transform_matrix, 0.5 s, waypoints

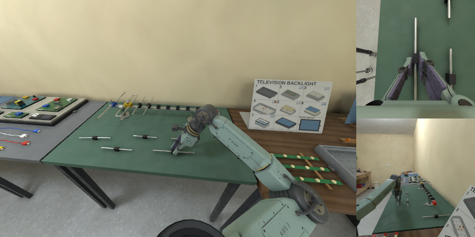R 598 118 31, -8 46 -88, 99 16 0, 15. Base. Camera 240 21 507, 77 19 -61, 24 -97 0
matrix: -0.146 0.986 -0.077 0.598 0.873 0.165 0.460 0.118 0.466 0.000 -0.885 0.031; gripper: 0.015
base: 0.000 0.000 0.000

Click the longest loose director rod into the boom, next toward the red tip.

matrix: 0.055 0.998 0.029 0.624 0.884 -0.062 0.463 0.135 0.464 0.000 -0.886 0.091; gripper: 0.000
